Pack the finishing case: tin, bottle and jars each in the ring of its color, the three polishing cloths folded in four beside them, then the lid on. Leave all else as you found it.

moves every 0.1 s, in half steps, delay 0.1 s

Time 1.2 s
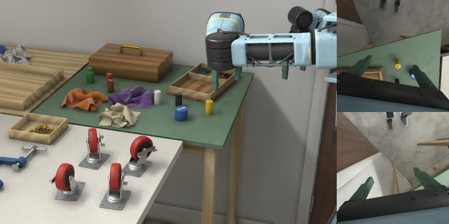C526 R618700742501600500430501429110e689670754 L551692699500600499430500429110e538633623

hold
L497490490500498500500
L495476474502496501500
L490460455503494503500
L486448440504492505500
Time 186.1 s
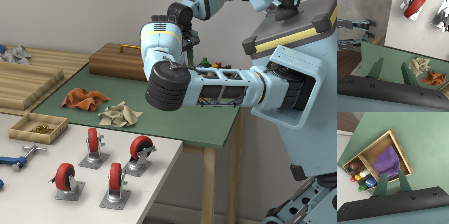C526 R518695745515598515430521431030e574624777 L498676647504599516404500526050e499634562

R509514510488494493503
R514520515481490491500
R517524518476488488503
R518526520475486486500
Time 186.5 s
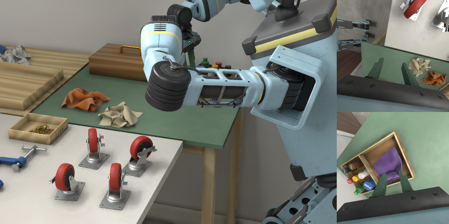C526 R520698748520598505436517425036e575627779 L498676647504599516404500526050e499634562

R518526520475486486500e512522513
R517526518476486488500
R518524520476488488504
R520528519475488486500
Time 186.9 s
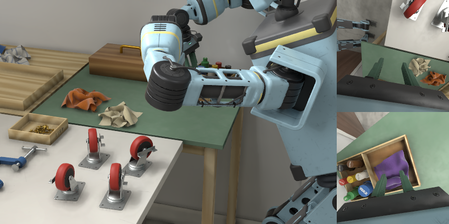C526 R524704752530595489445508417040e578633783 L498676647504599516404500526050e499634562

R517530518478486487500
R509538512485490492500
R502542506
R499536502
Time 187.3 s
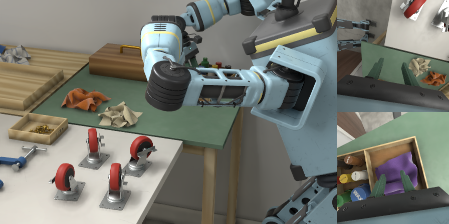C526 R527711756539590479452500412040e578640784 L498676648504599516404500526050e499634562

R500526500500500500500
R500514500
hold
hold
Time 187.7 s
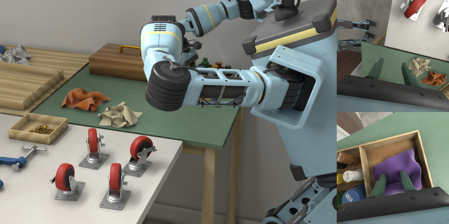C526 R527716756539590479452500412040e577643784 L498676647504599516404500526050e499634562

hold
R496500501
R491500505
R488500508
R484500509
R484500509
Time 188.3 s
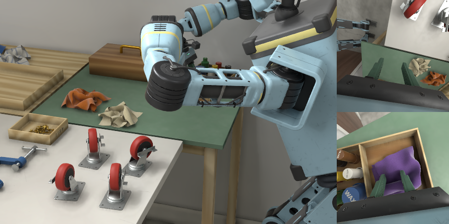C526 R525716757539590479452500412040e576643783 L498676647504599516404500526050e499634562

R484500509
R484502509
R484502509e485496490
R484502509
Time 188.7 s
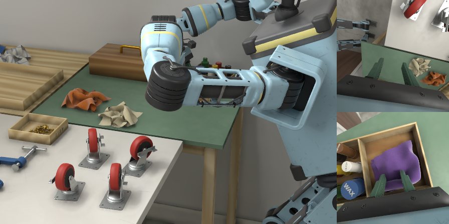C526 R522716759539590479452500412040e573644781 L498676647504599516404500526050e499634562

R482502509
R484504509
R486506508
R489506507
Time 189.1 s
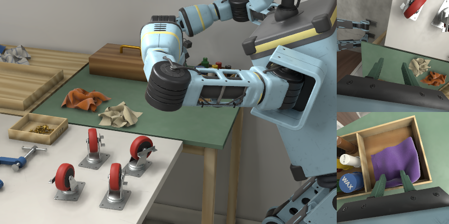C526 R518717761539590479452500412040e570644779 L498676647504599516404500526050e499634562

R493506504
hold
hold
hold
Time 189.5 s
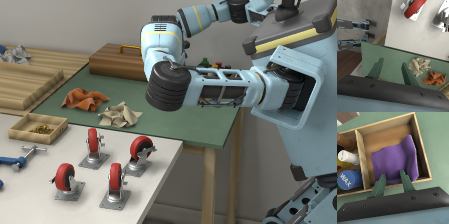C526 R517717761539590479452500412039e569645778 L499676647504599516404500526050e499634562

R502504499
R507504496
R512502492
R516500489
R516500489
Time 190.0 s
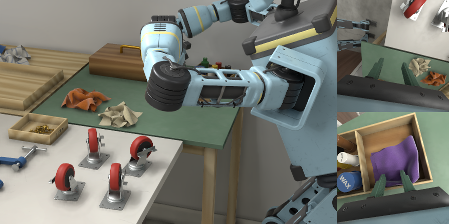C526 R518718760539590479453500412040e570645779 L498676647504599516404500526050e499634562

R516500489
R512500492
R509500494
R505500496
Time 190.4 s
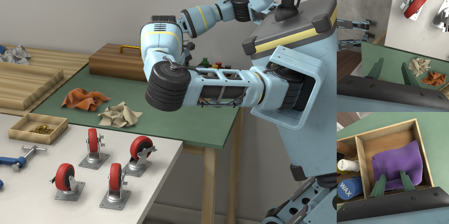C526 R521718758539590479452500412040e573645781 L498676647504599516404500526050e499634562

hold
hold
R500484500
R498468501500500500505
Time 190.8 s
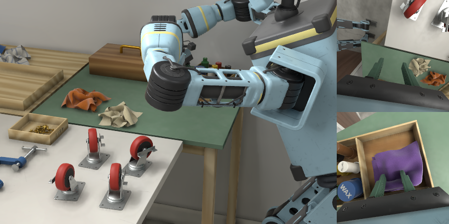C526 R522718758539590479452500412040e573645781 L498676647504599516404500526050e499634562

R495454497501500502500
R494446491504498505505e506466500
R488446480506494513500e511460501
R483452469509492518509e508466500
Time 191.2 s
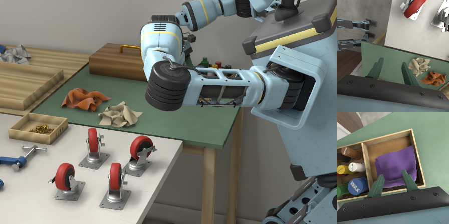C526 R521708757537591480453500412049e574640781 L498676648504599516404500526050e499634562

R479458462510490522500e506470498
R477460461511490524508e505466496
R479460460511490524500
R479460460510492522504
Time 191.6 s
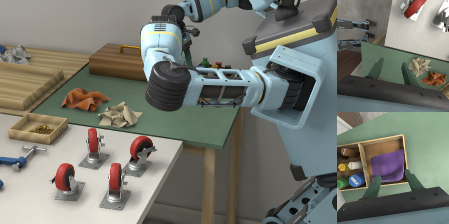C526 R517699750522597490459500409066e576632781 L498677647505599516404500526050e499634562

R483470469507494519500
R488478480506494513500
R494488491
R497496497501500502500
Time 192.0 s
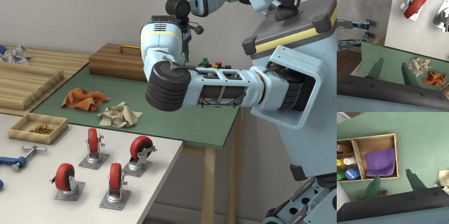C526 R513692743509600497465500406070e576627780 L498676647504599516404500526050e499634562

hold
hold
R485504483500500500495
R467510463501502502487
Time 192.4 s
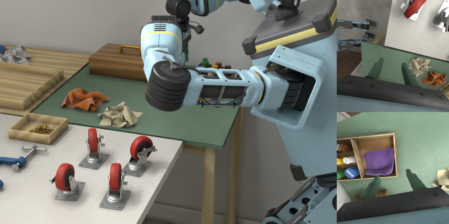C526 R513691742508600497465500406070e576627780 L498676647504599516404500526050e499634562

R450514445501502504500e445498457
R440516433501504504492
R437516428501504504500
R437516428504504505492
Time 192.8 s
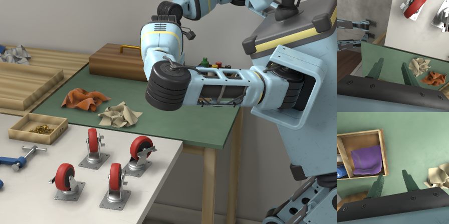C526 R503694731506600497463500407049e565627771 L498676647504599516404500526050e499633562

R436516426502504506500e439508429
R436516426502504506492
R435516429
R436520430501502504497
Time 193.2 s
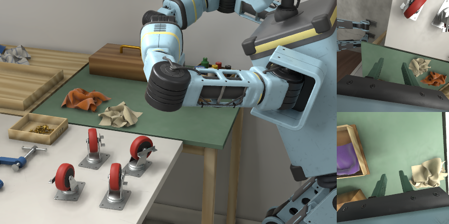C526 R488697715503600499460500408033e551630755 L498677647504599516404500526050e499634562

R440536438501502504500
R444550447501502504500e463538419
R457548464
R474536480
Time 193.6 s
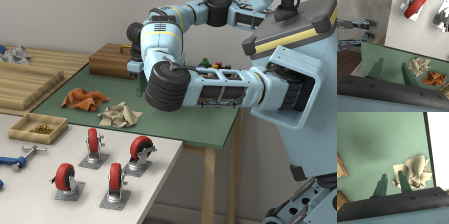C526 R475705701501600500459501409030e542638737 L498676647504599516404500526050e499634562

R488522493
hold
hold
hold
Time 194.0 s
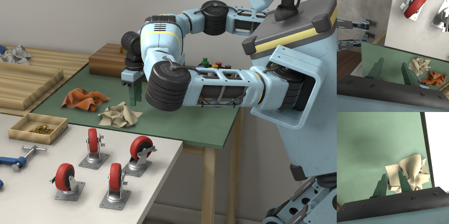C526 R472710698501600500459500409030e540642731 L498676648504599516404500526050e499634562

R500508500
R501520502
R501530502
R501534502
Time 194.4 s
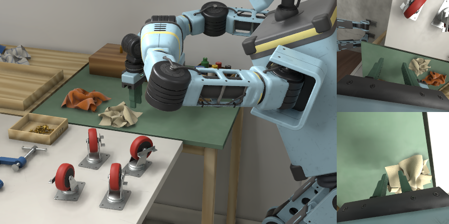C526 R472713698500600500459500409030e540643731 L498676647504599516404500526050e499634562

R500536500
R502536499
R502528499
R500520500
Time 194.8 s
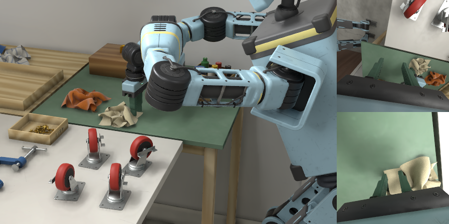C526 R472721698501600500459500409030e539648731 L498676647504599516404500526050e499634562

R500510500
hold
hold
R500508500500500500494
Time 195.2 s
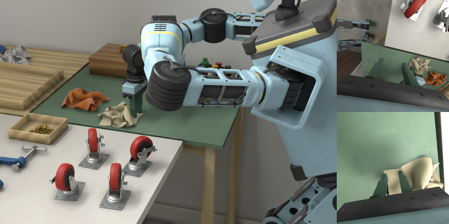C526 R472722698500600500459500409030e539649731 L499676647504599516404500526050e499634562

hold
hold
hold
R500506500500500500496
hold
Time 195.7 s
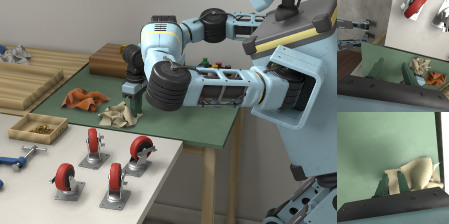C526 R472722699500600500458500409025e539649731 L499676647504599516404500526050e499634562

hold
R500506500500500500495
hold
hold
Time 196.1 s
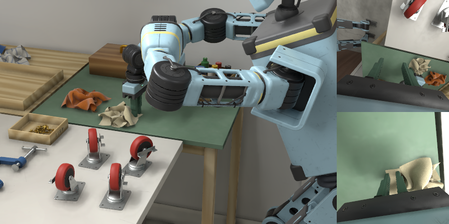C526 R472722699500600500458500409017e539649731 L499676647504599516404500526050e499634562

hold
R500488500500502500505
R500472500500506500508
R498472501500518500500e500478500
R499486498499530498503e500486494
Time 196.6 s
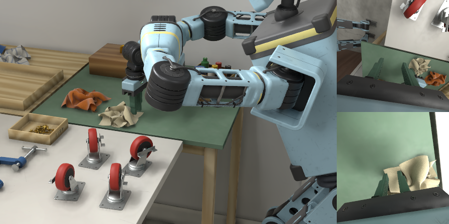C526 R472718699500600500455500411025e540647731 L498676648504599516404500526050e499634562

R498492499500534500500e498492494
R496496499500534500503
R498498501500536500500
R498496501500536500503
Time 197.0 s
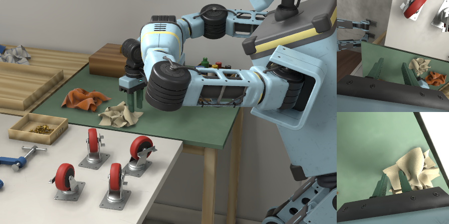C526 R471716698500600500433500425031e539645730 L498676647504599516404500526050e499634562

R498496501500534500500
R498498499500534500504
R496498499500534500500
R496498499500534500500
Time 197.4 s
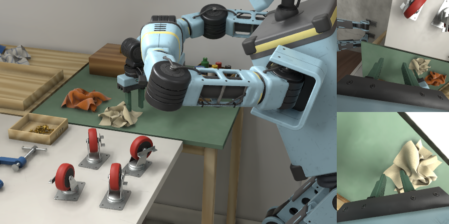C526 R471716698500600500416500446038e539645730 L498676647504599516404500526050e499634562

R498498499500534500500
R498498499500532500504e500492494
R498498501500526500500
R498498501500518500500
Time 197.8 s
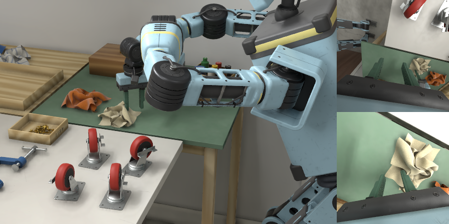C526 R470715698500600500405500469042e539644728 L498676648504599516404500526050e499634562

R500500500500510500500
hold
hold
hold
R498502507500506500503
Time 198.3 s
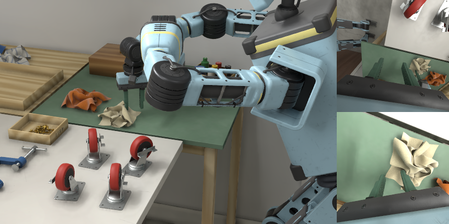C526 R470715698500600500403500475042e539644728 L498676647504599516404500526050e499634562

R495506514500512500496
R495512518500516500500
R495518518500516500500
R497524511500510500500
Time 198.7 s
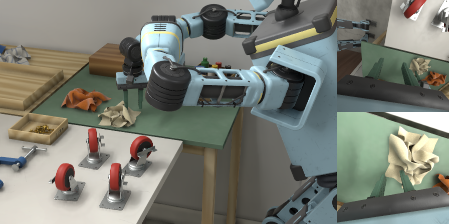C526 R469716701500600500402500483038e539645729 L498676647504599516404500526050e499634562

R499528502
R498522499
R499516498
hold
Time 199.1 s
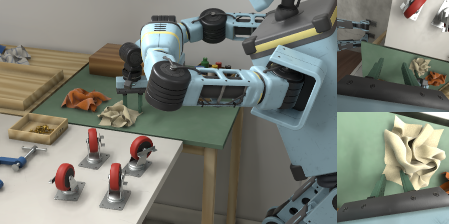C526 R468721702500600500401500487038e539649728 L498676647504599516404500526050e499634562

hold
hold
R502508499499500498495
hold
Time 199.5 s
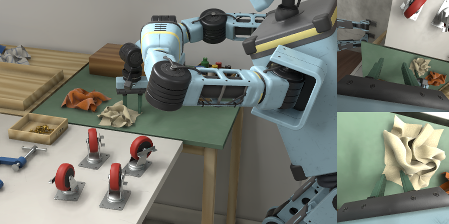C526 R468721702499600501401499487038e539649728 L499676647504599516404500526050e499634562

hold
hold
R502510499499500498497
hold
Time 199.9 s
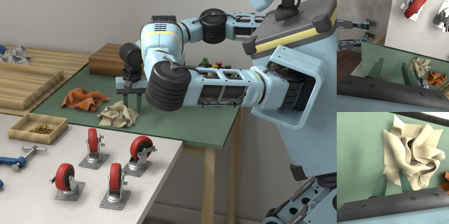C526 R468721702499600501401499487031e539649728 L499676647504599516404500526050e499634562

hold
hold
R504508501499500498497
hold
hold
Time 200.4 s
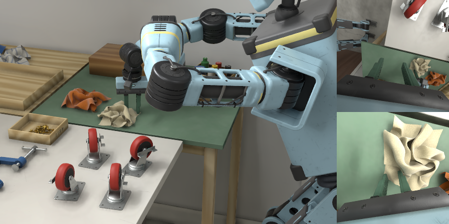C526 R468721702499600501401499487028e539648728 L499676647504599516404500526050e499634562

hold
R502510499499500496496
hold
hold
hold
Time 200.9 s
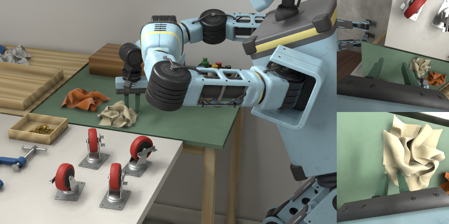C526 R468721702499600500401500488024e539649728 L499676647504599516404500526050e499634562

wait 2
R504510501499498498494
hold
R504510499499500498500
hold
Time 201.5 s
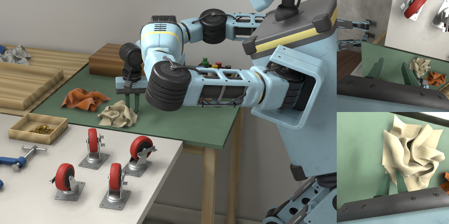C526 R468721702499600500401499487019e539649728 L499676647504599516404500526050e499634562

R502510499499500498495
hold
R504510501
hold
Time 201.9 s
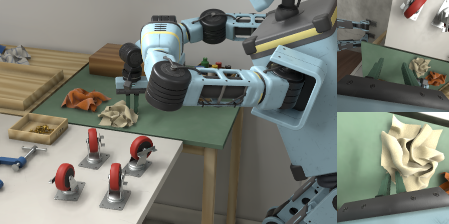C526 R468721702499600501401499487014e539649728 L499676647504599516404500526050e499634562

R504510501499500498495
hold
hold
R502510499
R502510499499500498497
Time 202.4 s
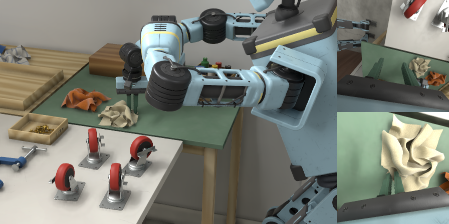C526 R468721702499600501401499487009e539649728 L499676647504599516404500526050e499634562

hold
R502510501499500498503
hold
R502510501499500498495
hold
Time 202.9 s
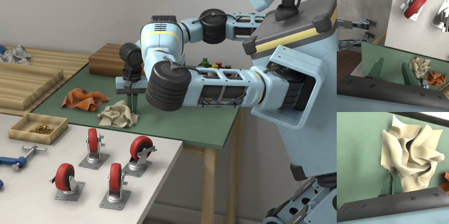C526 R468721702499600501401499487005e539649728 L499676647504599516404500526050e499634562

hold
hold
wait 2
R507500502
R510490506
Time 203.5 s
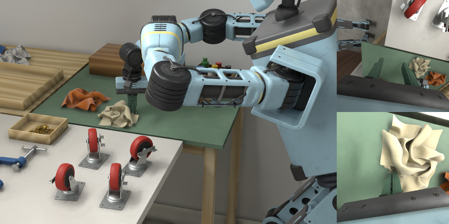C526 R468721702499600500401499487002e539649728 L499676647504599516404500526050e499634562

R513476511
R516468514499498498500e510468528
R522472519500496500500e512466536
R527482524500494500500e514472544
